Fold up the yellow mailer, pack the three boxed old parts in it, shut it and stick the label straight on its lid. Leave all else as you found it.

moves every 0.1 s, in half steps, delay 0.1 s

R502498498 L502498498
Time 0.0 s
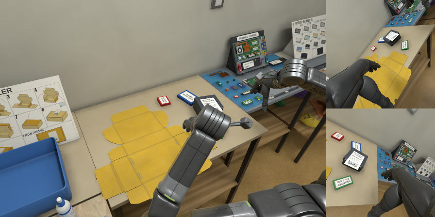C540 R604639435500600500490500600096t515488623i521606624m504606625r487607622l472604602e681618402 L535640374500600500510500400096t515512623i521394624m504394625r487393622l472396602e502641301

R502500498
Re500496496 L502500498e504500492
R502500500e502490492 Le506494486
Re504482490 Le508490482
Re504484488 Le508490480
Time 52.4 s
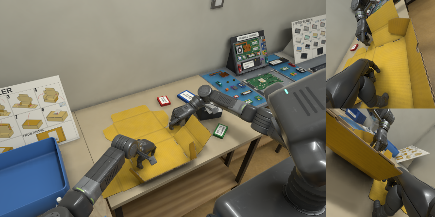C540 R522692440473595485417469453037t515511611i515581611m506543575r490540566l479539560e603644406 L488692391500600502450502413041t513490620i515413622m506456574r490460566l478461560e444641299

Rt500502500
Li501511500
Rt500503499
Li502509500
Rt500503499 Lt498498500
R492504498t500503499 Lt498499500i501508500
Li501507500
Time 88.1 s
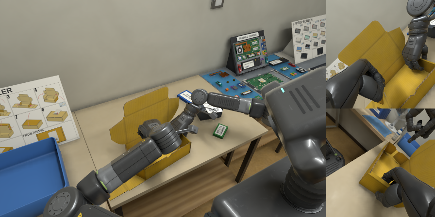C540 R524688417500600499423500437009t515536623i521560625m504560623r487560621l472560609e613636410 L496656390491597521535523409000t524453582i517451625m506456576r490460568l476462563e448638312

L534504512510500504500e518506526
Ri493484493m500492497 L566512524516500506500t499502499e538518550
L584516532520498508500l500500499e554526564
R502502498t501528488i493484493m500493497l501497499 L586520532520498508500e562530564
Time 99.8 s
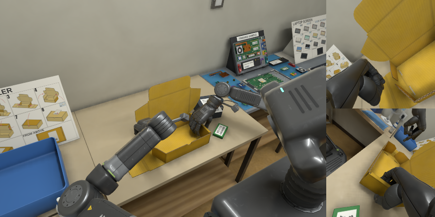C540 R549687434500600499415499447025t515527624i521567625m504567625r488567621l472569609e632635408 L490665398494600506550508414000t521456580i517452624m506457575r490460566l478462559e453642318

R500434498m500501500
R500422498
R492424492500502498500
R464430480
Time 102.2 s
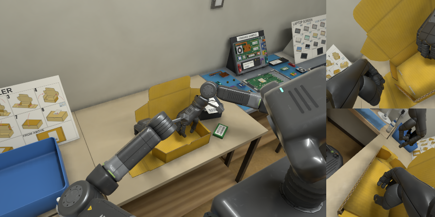C540 R533682425505600502414505449026t515527624i521567625m504568625r488567621l472569609e621632411 L490665398494600506550508414000t521456586i516447626m506457575r490460566l478462559e453642318

Lt495548539i499452499
Lt496552522i500460496l501499500
Lt498535504i501477495
Lt499516498
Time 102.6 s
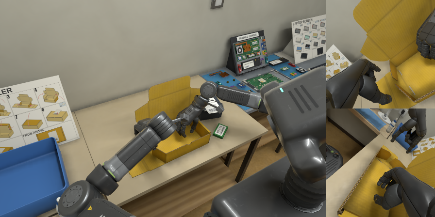C540 R533682425505600502414505449026t515527624i521567625m504568625r488567621l472569609e621632411 L490665398494600506550508414064t516507625i515399625m506457575r490460566l478461559e453642318

hold
hold
R500518498 L500502502498500498500t500496501i500503501
R500536498500498500500 L498508506496500498500t500490501i499509500
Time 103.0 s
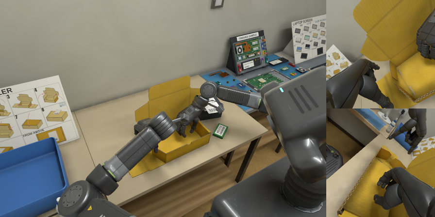C540 R533682425505600502414505449026t515527624i521567625m504568625r488567621l472569609e621632411 L490665398494600506550508414070t515512623i516398625m506457575r490460566l479461559e453642318

R500544498500496500500 L498512508494498496500t500486501i499512500
R498536498 L498512508494498496500t500495502i500502501m500500499r500500499
R498522498 L498510508494498496500t500503500i500499500r500500499
L498510506494498498500t500501498i500502499r500500499
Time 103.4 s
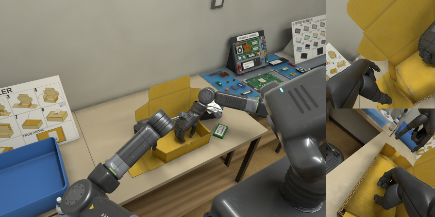C540 R532691425505600502415505448026t515527624i521567625m504567625r488567621l472569609e620636410 L490668400497600502551503414055t515501626i515405626m506457574r490460566l479461559e455642319

L500512508494498496500t500494499i500504499r500500501
L500516508494498496500t500499500i500498499r500500501
L500532506t500491500i500504500m500500498r500500498l500500499
Ri499501500 L500550502t500498500i500502500m500500501r500500499l500501500
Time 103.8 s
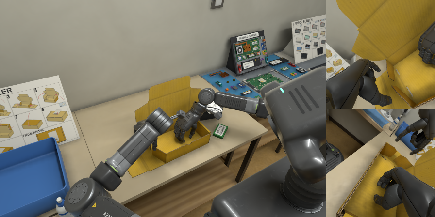C540 R532691425505600502415505448026t515527624i522566625m504567625r488567621l472569609e620637410 L490671402500600497553498415054t515500625i515406626m506457574r490460566l479461559e456643321

L502560500m500500501l501500500
Ri499502501m499500500 L500558500t501492500i501508500m500500498r500499498l500500498
L500538500t500502500i500498500m500500501r500500501l500500501
Lt500495500i500505500m500500499r499500500l500500499
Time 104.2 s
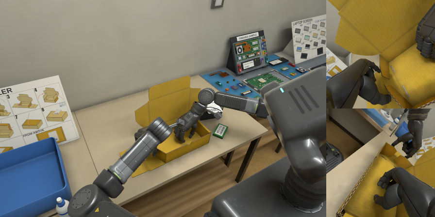C540 R532691425505600502415505448025t515527624i521566625m504567625r488567621l472569609e620637410 L490683402500600497552498415043t515493625i515414626m506457573r490459564l479461558e458648319

Lt500504499i500495499m500500502r500500502l500500502
Lr500500501
Rm501500500 L500498498t500504499
R502506498
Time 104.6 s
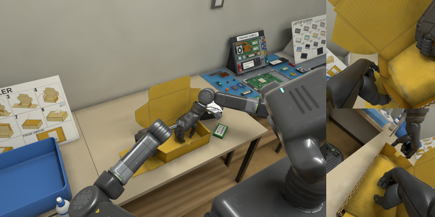C540 R532691425504600502415505448025t515527624i521566625m503567625r488567621l472569609e620637410 L490684402499600497553498415047t515495624i515410625m506457574r490460566l478461560e458649319

R502510498i500503500
R502516498
R502520500i500504501
R504522500
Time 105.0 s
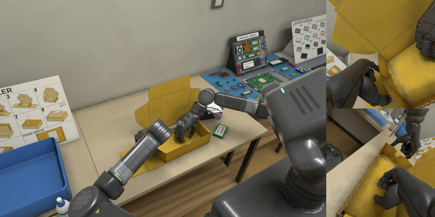C540 R532691424504600502415504448024t515527624i521565624m504566624r488567621l472569609e619637410 L490684402499600498553498415049t515497624i515410625m506457574r490460566l478461560e458649318

R504524500i500506502m499502501
hold
Ri500508503m499503502
Rt500499500i500509503
Rm500504502
Ri501511503
Le494488502
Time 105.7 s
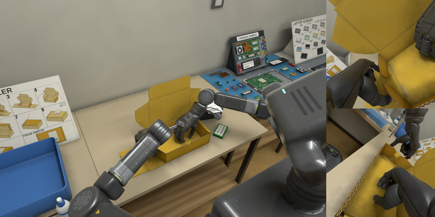C540 R532691424503600501415503448024t515526624i521564624m504565625r488567621l472569609e619637409 L490684402499600498553498415049t515497624i515410625m506457574r490460566l478461560e458649319

R506526500i501512503m500505502 L500498502e484466506
R506528500i500512503 Le476444510
Ri500513503 Le476434512
Rm499505502 Le478432512
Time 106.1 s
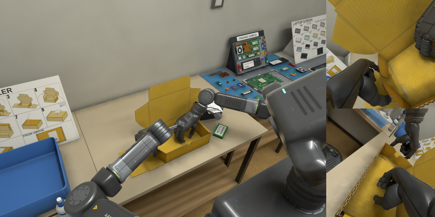C540 R532691425503600501415503448025t515526624i521564625m504566625r488567621l472569609e619637409 L490684402499600498553498415049t515497624i515410625m506457574r490460566l478461560e455643320

Ri500514502 Le482430512
Le486428514
Ri500515502 Le492428516
R504526500 Le496428516
